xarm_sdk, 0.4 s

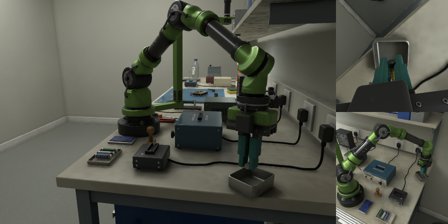R 528 10 66, 4 -5 -100, -97 -25 -2, 13. Camera 851 -421 312, -81 53 -24, 55 83 -1
arm.set_servo_cartesian([527.5, 9.6, 65.8, -178.7, -3.4, -75.6])
arm.set_gripper_position(118)

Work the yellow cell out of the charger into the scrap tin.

arm.set_servo_cartesian([531.3, 10.7, 58.8, -180.0, -2.9, -76.1])
arm.set_gripper_position(78)
